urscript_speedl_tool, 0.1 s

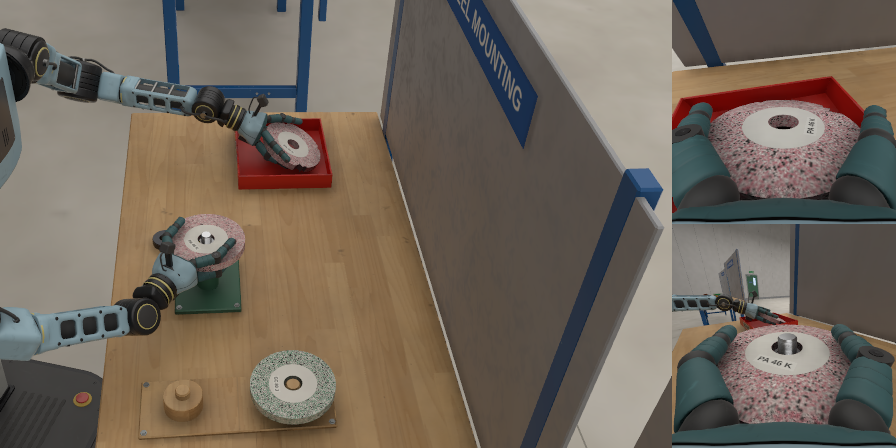R -173 1072 1194, 45 -7 89, 89 0 -45, 98, tips 19 -57 131, 19 57 131, -19 57 131, -19 -57 131. L -19 1151 1642, 92 38 -11, -12 0 -99, 112, tips 19 86 120, 19 -79 124, -19 -57 131, -19 57 131. Base. Camera 1199, 5 65 76, 100 -8 0

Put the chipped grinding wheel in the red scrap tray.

speedl(in_tool([-0.050, 0.000, -0.004, 0.00, 0.00, 0.00]), a=5) # right
rq_move(31) # right
set_thumb([0.000, 0.000, 0.000]) # right
set_index([0.000, 0.000, 0.000]) # right
set_middle([0.000, 0.000, 0.000]) # right
set_ring([0.000, 0.000, 0.000]) # right
speedl(in_tool([-0.037, -0.006, -0.020, 0.00, -0.62, 0.01]), a=5) # left
rq_move(0) # left
set_thumb([0.000, 0.000, 0.000]) # left
set_index([0.000, 0.000, 0.000]) # left
set_middle([0.000, 0.000, 0.000]) # left
set_ring([0.000, 0.000, 0.000]) # left
set_base([0.000, 0.000, 0.00])
